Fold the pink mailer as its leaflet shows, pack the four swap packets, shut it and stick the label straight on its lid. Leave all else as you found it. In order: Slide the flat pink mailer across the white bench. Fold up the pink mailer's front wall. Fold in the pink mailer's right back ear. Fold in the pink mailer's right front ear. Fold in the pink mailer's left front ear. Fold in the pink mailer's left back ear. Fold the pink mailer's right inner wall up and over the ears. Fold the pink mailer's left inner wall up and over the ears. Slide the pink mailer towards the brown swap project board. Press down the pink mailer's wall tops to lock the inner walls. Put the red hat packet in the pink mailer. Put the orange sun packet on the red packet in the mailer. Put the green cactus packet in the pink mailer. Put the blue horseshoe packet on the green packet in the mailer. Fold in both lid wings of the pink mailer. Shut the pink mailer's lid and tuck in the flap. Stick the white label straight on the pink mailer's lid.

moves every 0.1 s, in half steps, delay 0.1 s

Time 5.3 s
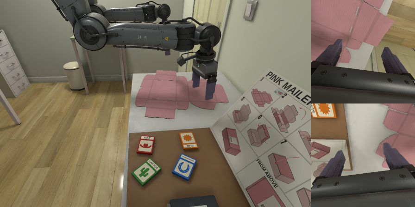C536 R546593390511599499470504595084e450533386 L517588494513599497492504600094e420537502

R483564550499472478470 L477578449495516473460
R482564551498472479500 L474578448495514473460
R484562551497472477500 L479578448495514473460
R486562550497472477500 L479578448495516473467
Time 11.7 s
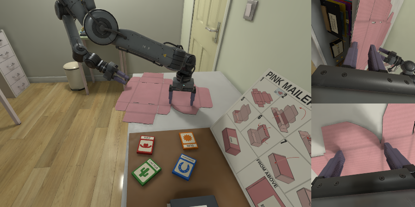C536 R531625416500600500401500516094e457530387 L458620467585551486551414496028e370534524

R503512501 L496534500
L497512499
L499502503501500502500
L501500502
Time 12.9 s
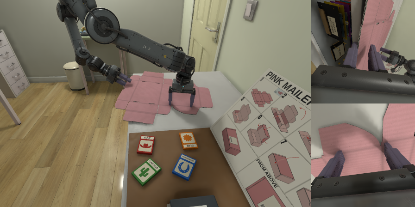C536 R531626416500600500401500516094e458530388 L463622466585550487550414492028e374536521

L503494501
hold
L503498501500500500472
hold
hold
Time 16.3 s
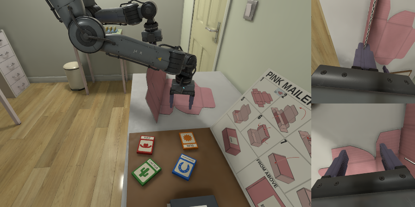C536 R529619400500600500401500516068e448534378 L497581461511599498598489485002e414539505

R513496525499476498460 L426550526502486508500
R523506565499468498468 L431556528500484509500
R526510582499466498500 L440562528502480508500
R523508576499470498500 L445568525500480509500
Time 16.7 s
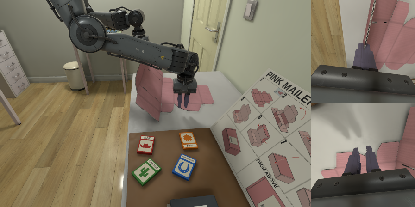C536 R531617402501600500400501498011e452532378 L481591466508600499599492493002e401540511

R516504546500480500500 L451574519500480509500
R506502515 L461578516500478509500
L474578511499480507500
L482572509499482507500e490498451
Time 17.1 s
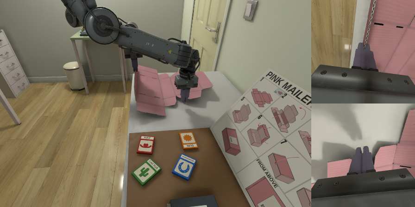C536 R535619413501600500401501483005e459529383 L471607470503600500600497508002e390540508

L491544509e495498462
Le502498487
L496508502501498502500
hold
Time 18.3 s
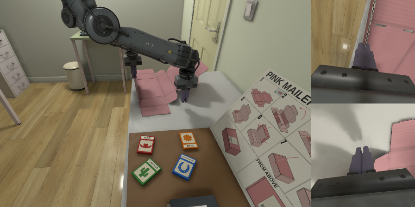C536 R534619413502600500401502483005e459529383 L469616472501600501599499517002e389540502

R499510519503500496500
R497522538501500493500 L496506502
R491524548500500496500
R490516544
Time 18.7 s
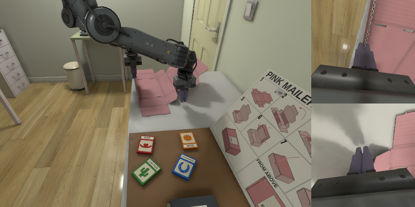C536 R534622419504600500401504483005e459529384 L469616472501600501599499517002e389540502

R481496524
R469474505e452526487
R458470493
R449476493
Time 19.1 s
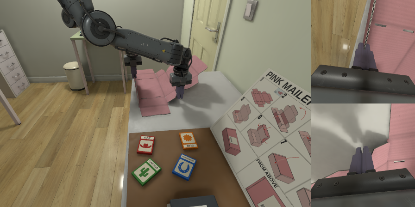C536 R530619423505600501401505484004e455531386 L469616472501600501599499516002e389540502

R436484491
R427492496
R432496518
R453490543
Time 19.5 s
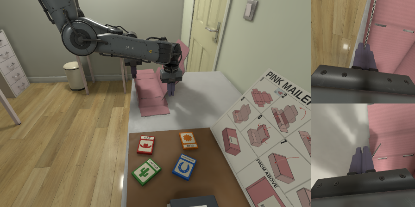C536 R517615422505600501401505484005e441537381 L469616472501600501599499516002e389540502

R476488561
R490492566
R500500568
R502512567
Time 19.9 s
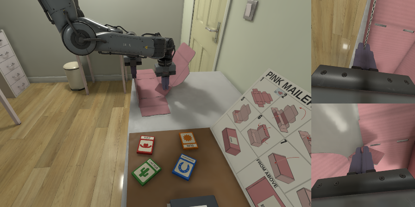C536 R513613435505600500401505484005e438537385 L469616472501600501599499517002e389540502

R511526562
R513532545
R483502507
R445466470
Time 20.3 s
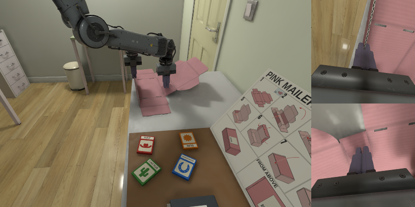C536 R515617446505600501401505483005e446534392 L469616472501600501598499517002e389540502

R424452448
R424452448
R425464440
R424476434
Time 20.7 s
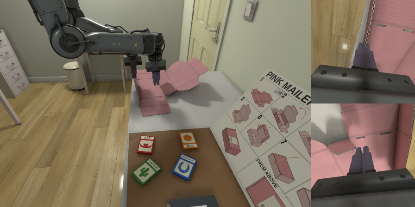C536 R500607436505600501401505484005e429539384 L469616472501600501598499517002e389540502

R421488429
R422496431
R417506438498500505500
R421518449498500510500
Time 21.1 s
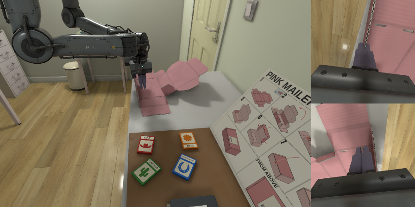C536 R483605422505600501401505484005e409540375 L469616472501600501599499517002e389540502

R452546469
R492566486499500503500
R532546496
R553516510
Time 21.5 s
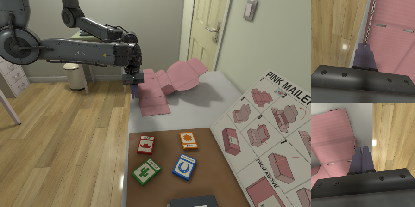C536 R475615416500600500401500484005e404538368 L469616472501600501599499517002e389540503

R558500528
R552498542 L497506499
R538498554
R522500563
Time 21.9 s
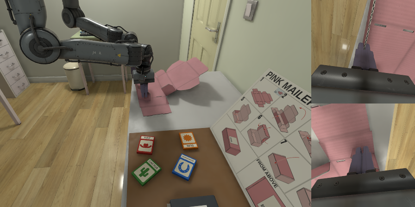C536 R487616423500600500401500484005e415540374 L469616472501600501598499518002e389540502

R504500566
R486500567
R465500557
R451500544
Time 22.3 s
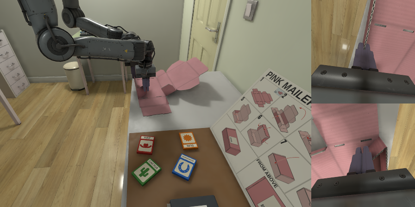C536 R487616437500600500401500484005e422540380 L469616472501600501598499518002e389540502

R463502524
hold
hold
hold
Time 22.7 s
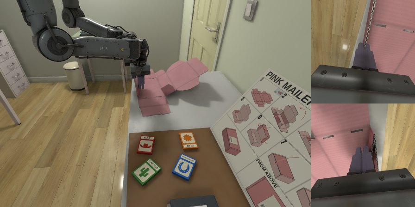C536 R481616441501600500401501484005e421540380 L469616472501600501599499517002e389540503

hold
hold
R530476479
R556454456
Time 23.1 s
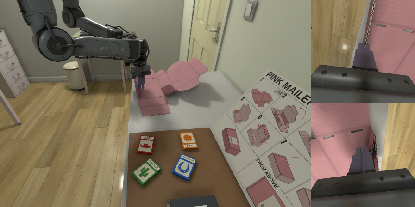C536 R482616441500600500401500483005e420540380 L469616472501600501599499517002e389540503

R547450436501500493500
R516460428502500483500
R494480429504500473500
R482496441505500468500e487466348
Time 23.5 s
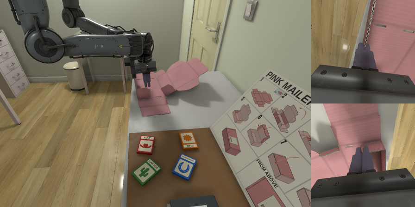C536 R490606427509600502402509484005e416540376 L469616472501600501599499517002e389540503

R476506447506498465500e519444331
R475510450506498465500e544428340
R476510447506500465500e550426373
R475510445508500464500e534438411
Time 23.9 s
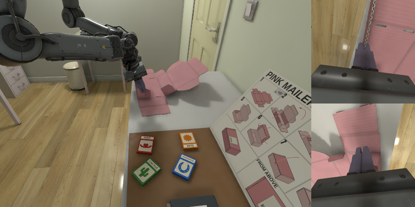C536 R485607416535594506408535484005e419529343 L469616472501600501599499517002e389540503

R474508443508502464500
R476510442506502465500 L497504499
R480524445505502463500 L497494499491502500500
R484542449503500464500 L497480499487502500500
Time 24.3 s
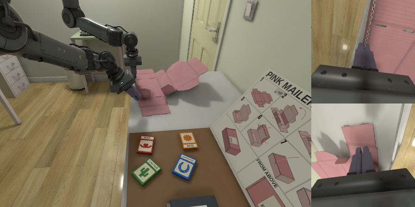C536 R480609403558581510420559487005e422519328 L469616472501600501599499517002e389540503

R489566463505500470500 L499470498487500500500
R505578475504500478500 L504470498488500499500
R533554494 L502482499492500498500
R557514508501502497500 L502496499
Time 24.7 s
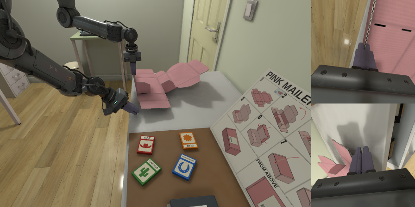C536 R479623396573567513434574488005e417523333 L469610472501600493599500517002e384539499

R545472526 L502512499503500501500
R510444544500500504500e514492492 L502524499508500502500
R493436554498500513500 L497532499509502504500
R494438553495500521500 L499530498509502504500
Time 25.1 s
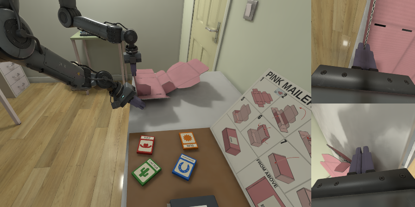C536 R486616403572569512432573489005e420524335 L469613472502600497598499518002e385539500

R497442554495500530500 L497518499
R496446556496500534500
R496452556494500535500 L495508503
R495458559495500537500
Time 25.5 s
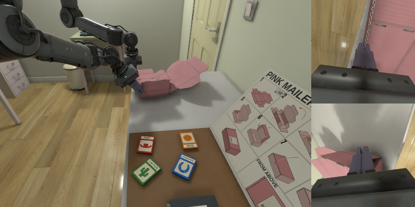C536 R484604415554583509418555486004e423523334 L470615472502600499598498520002e388540501

R499466562495500537500
R498468560494500535520
R494454531495502532500
R490440498496502531500
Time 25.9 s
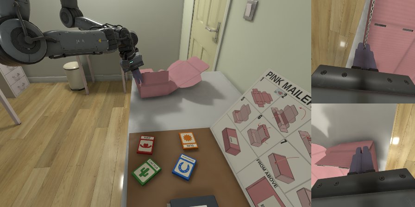C536 R482598427530595504406530483004e419531346 L471615472503600499598497521003e388540501

R477454503496502531500
R469476539495500530500
R470498571495500525500
R474518582495500521500
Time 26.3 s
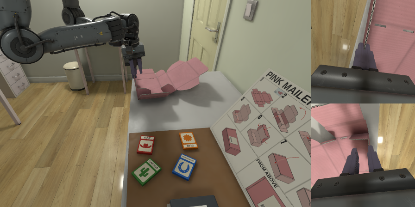C536 R478589432508600502402509483024e403538371 L469616472501600501599499517002e389540503

R482552560498500513500
R491580525498500505500
R495564503
R498524501
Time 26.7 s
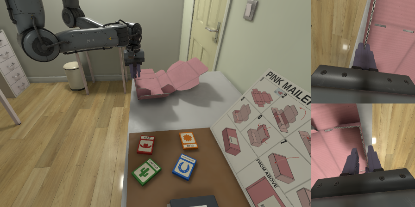C536 R475601442500600499401500483024e410540379 L469616472501600502599499517002e389540503

R498504501
hold
R499502498
R497522499
R497548499
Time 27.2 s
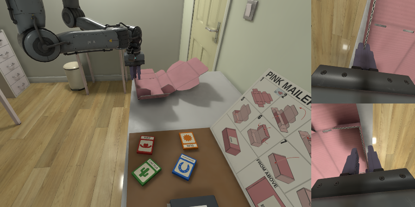C536 R475603442500600500401500483024e410540379 L469616472501600501599499517002e389540503

R500558500
R500552500
R500532500
hold
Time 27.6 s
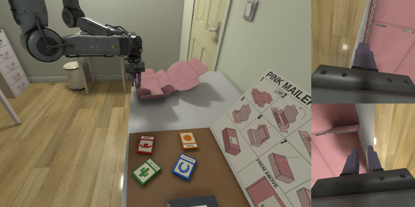C536 R475614442500600499401500483024e413540378 L469616472501600501599499517002e389540503

hold
R498500501500500500476
hold
hold
hold
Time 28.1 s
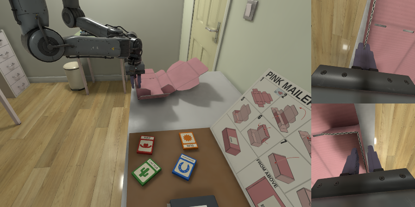C536 R474615442500600500401500483024e414540378 L469616472501600501599499517002e389540503

hold
hold
hold
hold
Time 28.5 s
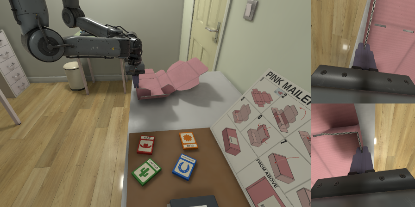C536 R474615442501600500401500483002e414540378 L469616472500600501599499517002e389540503

L497506499496502502516
hold
hold
hold
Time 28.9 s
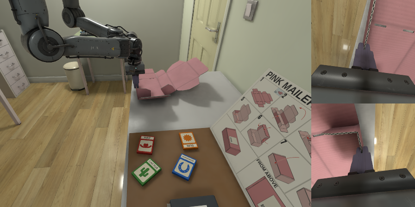C536 R474615442501600500401501483002e414540378 L469616472500600501599500517002e389540503

R500500500501500502500
L499500498497500499500
L498484501
L498448508
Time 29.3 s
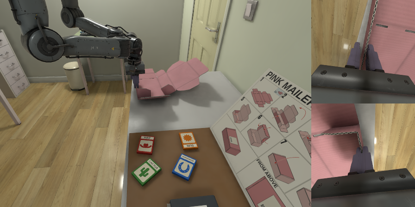C536 R475615442500600500401500483002e413540378 L469616472500600500599500516018e389540502

R500504500 L492432527500500500489
L477456560
L464488585
L460504594
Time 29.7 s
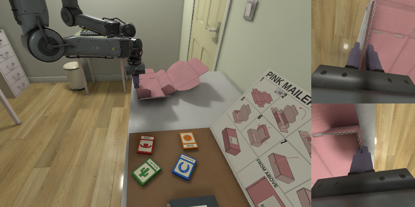C536 R475615442501600500401500483002e414540378 L465606481500600500599500516011e385539510

L469520582
L487550552
L512562527e515504451
L542536516
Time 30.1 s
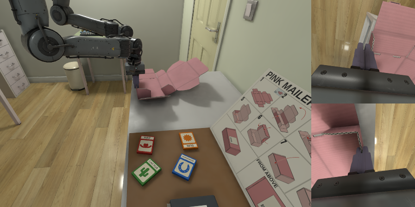C536 R475615442501600500401501483002e414540378 L460613496500600500599500516004e374537505

L563508507
L566500492
L561500470
L551500455
